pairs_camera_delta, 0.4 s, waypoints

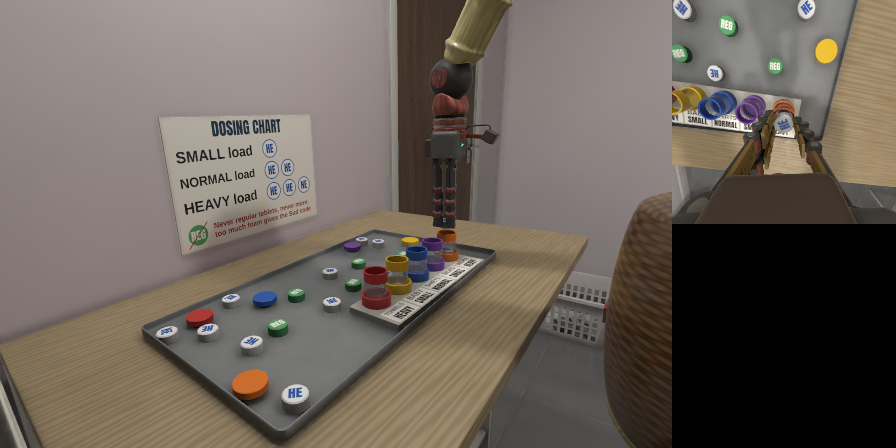R 241 -18 792, 5 96 26, 52 -25 82, 30. Camera 316, -5 -96 -26

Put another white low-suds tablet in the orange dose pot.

position x=+1 y=+9 z=-1 rotation rx=+0.1 ry=-0.2 rz=+0.1 grip=-5
